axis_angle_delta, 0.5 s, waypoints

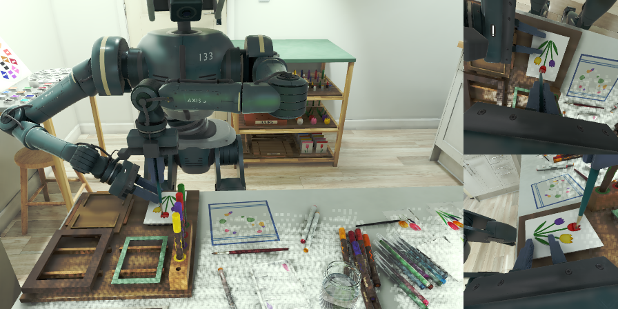R 274 -84 38, 0 83 -56, 100 0 0, 30. L 349 -59 144, 0 0 -100, -1 100 0, 7. Base. Camera 1084 92 601, -88 4 -48, 4 100 0

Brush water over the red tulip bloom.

right position: 0.0 -0.1 -0.4; rotation: -0.89 0.46 0.02 0.8
left position: -0.3 0.8 -0.1; rotation: -0.84 0.54 0.02 0.2; gripper: 0.0
base: 0.0 0.0 0.0
